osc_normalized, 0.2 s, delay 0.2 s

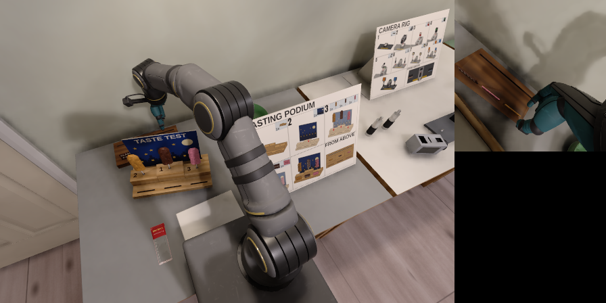R 570 139 135, -42 5 -91, 90 -11 -42, 17, tips 13 20 105, 13 63 105, 5 36 62. Base. Head -23 55. Camera 6 131 722, 52 -22 -82, -39 -92 0

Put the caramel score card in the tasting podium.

[-0.002, 0.001, -0.066, 0.000, 0.000, 0.000, 0.72, 0.001, 0.007, 0.006, 0.001, -0.019, 0.005, 0.000, 0.000, 0.000, 0.000, 0.000, 0.000, 0.000, 0.000]
